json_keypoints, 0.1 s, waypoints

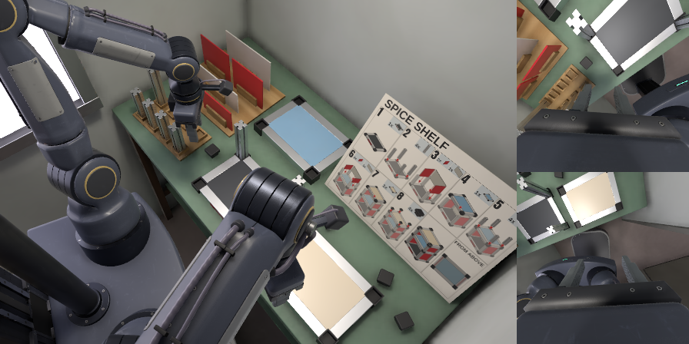R 302 -171 1146, 0 0 -100, 0 -100 0, 70. L 318 283 967, 0 0 -100, -49 -87 0, 42. Base. Camera 211 -342 1746, 22 49 -85, 92 -40 0
{"right": {"points": [302.6, -171.2, 1266.3, 302.1, -126.3, 1146.3, 302.1, -216.3, 1146.4]}, "left": {"points": [317.1, 283.5, 1087.4, 302.5, 256.2, 967.5, 332.5, 310.1, 967.4]}, "base": [0.0, 0.0, 0.000]}

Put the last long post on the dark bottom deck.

{"right": {"points": [302.1, -171.0, 1266.6, 302.0, -126.1, 1146.6, 302.0, -216.1, 1146.7]}, "left": {"points": [308.3, 385.4, 1087.4, 301.8, 355.4, 967.4, 314.2, 415.8, 967.5]}, "base": [0.2, 0.7, 0.000]}
